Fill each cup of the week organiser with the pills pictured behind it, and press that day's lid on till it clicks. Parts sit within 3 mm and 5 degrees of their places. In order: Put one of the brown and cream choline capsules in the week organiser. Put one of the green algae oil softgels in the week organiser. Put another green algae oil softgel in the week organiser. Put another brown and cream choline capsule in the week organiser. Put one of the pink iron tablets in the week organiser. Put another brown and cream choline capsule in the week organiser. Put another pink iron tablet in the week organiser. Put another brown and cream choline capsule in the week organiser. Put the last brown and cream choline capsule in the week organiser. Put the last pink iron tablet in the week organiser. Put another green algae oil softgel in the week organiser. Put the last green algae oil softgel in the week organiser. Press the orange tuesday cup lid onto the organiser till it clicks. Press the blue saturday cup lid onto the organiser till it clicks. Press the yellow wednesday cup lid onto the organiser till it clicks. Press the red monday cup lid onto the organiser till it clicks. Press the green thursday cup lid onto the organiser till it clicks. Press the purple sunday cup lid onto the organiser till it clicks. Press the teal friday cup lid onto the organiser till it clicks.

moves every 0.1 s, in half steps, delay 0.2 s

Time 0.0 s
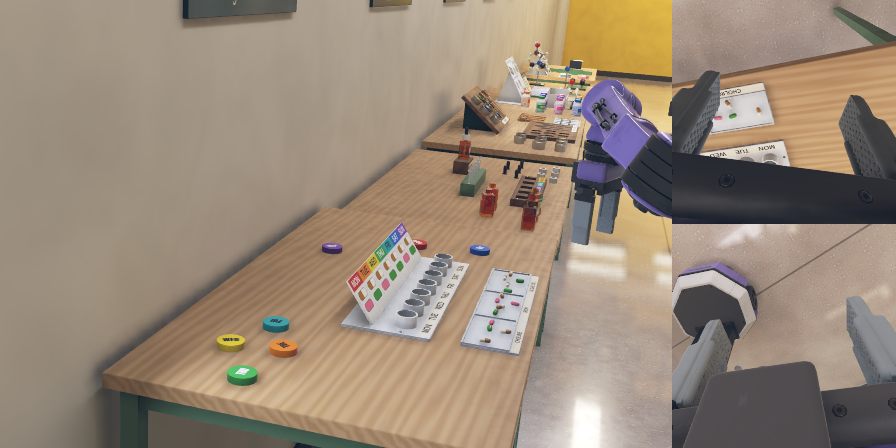C516 R712588778500600500562500578094e715516696 L614597615500600500438500422094e609551532

hold
B504500502
B514500506
B528500513
B541501519
B552501525
R489504505 L491504504 B560501527
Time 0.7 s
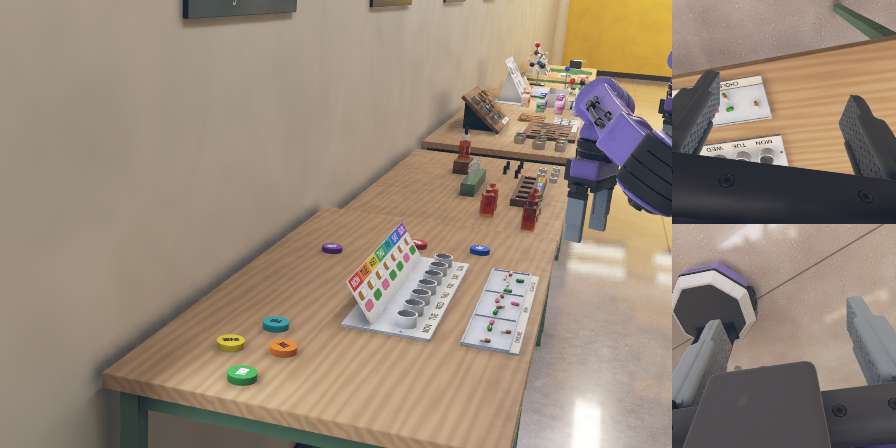C516 R700588783499600500560500580094e704516702 L607597617499600500440500420094e603551534

B563502528
B563502529
R501498497 B559502527
B553501522
B542501519
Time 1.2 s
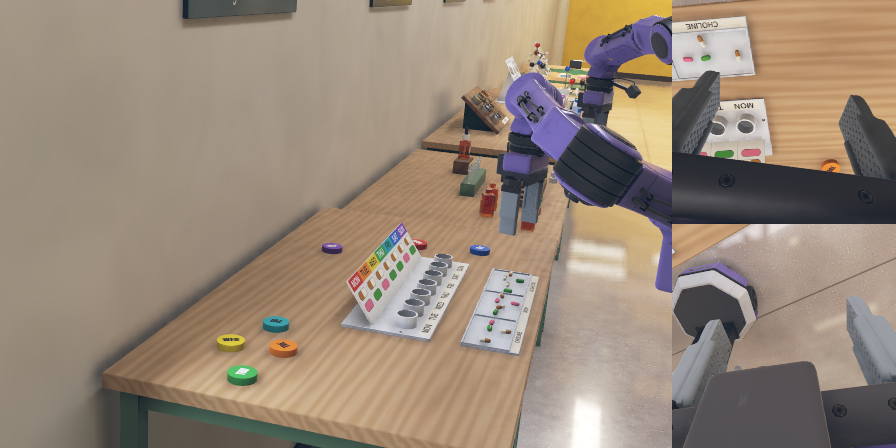C516 R654588800500600500551500586094e668517718 L579597625500600500449500414094e585552541

R506498498 L504498499 B530501513
B516500508
hold
hold
hold
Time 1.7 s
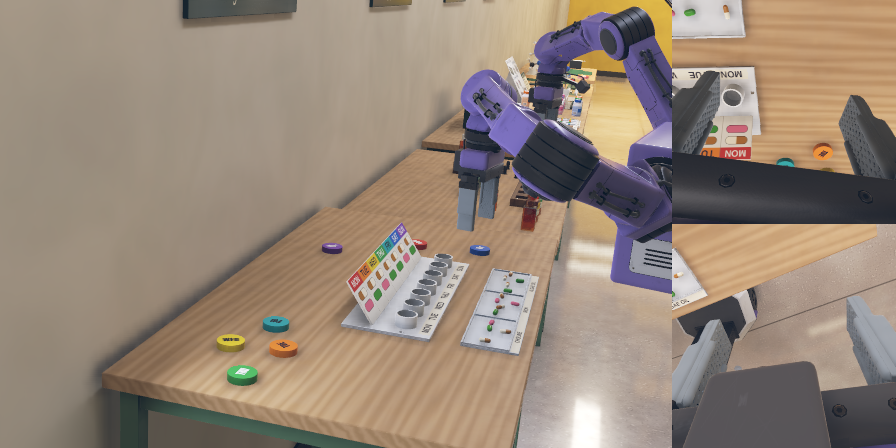C516 R634588805500600500547500588094e652517724 L567597627500600500452500412094e577551544

hold
hold
hold
hold
hold
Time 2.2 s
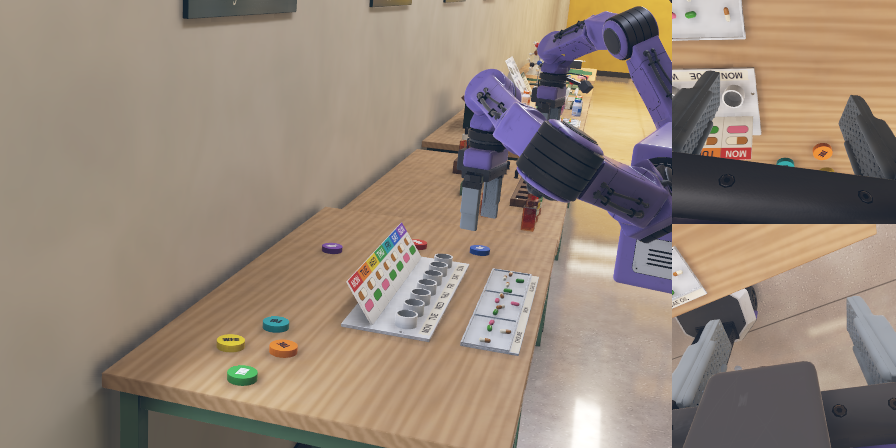C516 R635588805500600500548500588094e652517724 L567597627500600500452500412094e577551544

R499508490500498500500 L506508509500482500500
R493522481500496500460 L510518522500462500460
R484538465500494500460 L515534540500434500460
R481550453500492500460 L522544552500412500460
R479560444500492500466 L529554563500394500465
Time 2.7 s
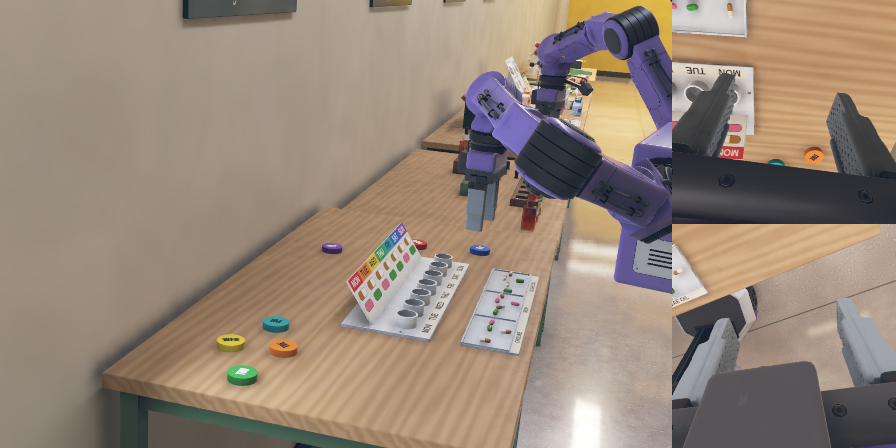C516 R634591802500600500546500589054e651516722 L569600630500600500469500405054e576550547

R477566438500490500500 L533558570502382499500
R477570436500490500500e475504461 L534560572502376499500
R477570436500490500500e476506463 L532562574502374501500
R477570436500490500500e476508465 L532562574502374499500
R477570436500490500500e479508468 L534562574502376501500
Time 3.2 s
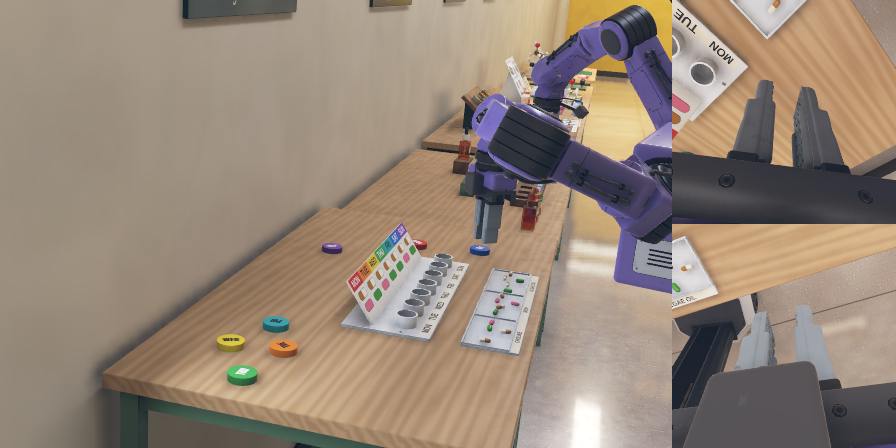C516 R629605789500600500540500592020e647516714 L575612644500600499551499414019e567548561

R476570434500490500500e480508472 L534560574502376501500
R476570434498490501500e489504480 L534562574502374501500e468530589
R476570434498490501500e497500490 L532562574502374499500e472538590
R477570436498488501500e498502494 L534562574502374499500e476544589
R477568436500488500500e500500500 L532560574502374499500
